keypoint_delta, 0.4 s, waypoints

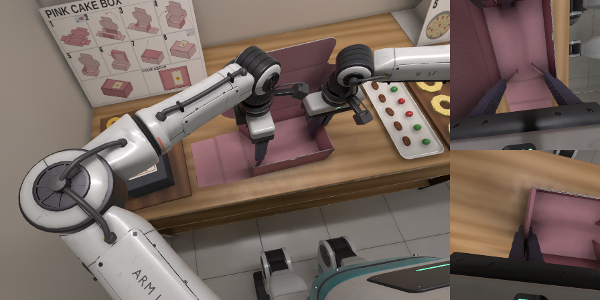R 225 603 323, 1 100 1, -98 1 -22, 6. L 40 541 265, 4 100 1, 20 0 -98, 93. Base. Camera 627, -7 91 40, 100 8 0

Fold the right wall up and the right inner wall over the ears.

R499501501506500501497501499 L500507500488499558511499441 B500500500
